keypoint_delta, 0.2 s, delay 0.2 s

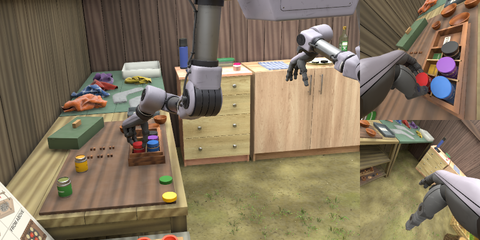R 479 356 1541, 0 100 0, -32 0 95, 96, tips 15 -12 123, 26 105 124, 5 106 125, -16 106 122, -40 102 103. L -182 513 1312, -1 100 1, 77 1 -64, 35, tips 15 -20 124, 23 -70 125, 5 -71 124, -12 -43 56, -28 -40 51. Base. Camera 600, -2 31 95, 100 5 0

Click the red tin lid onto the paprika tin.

R501499500t500500500 L499498500491500510511500493t500494499i500502499m500503499r500500500l500499500 B500500500
